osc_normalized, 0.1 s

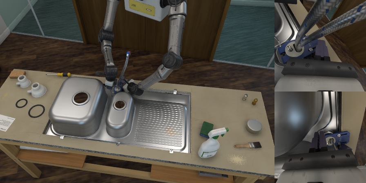R 519 -7 57, 7 -19 -98, -93 -38 1, 2. L 411 32 28, -25 -91 -33, -96 21 16, 0. Base. Camera 1259 774 1273, -52 -37 -77, -55 83 -3

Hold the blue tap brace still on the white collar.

[0.004, -0.012, 0.000, 0.000, 0.000, 0.000, 0.99, 0.000, 0.000, 0.000, 0.000, 0.000, 0.000, 0.99, 0.000, 0.000, 0.000]
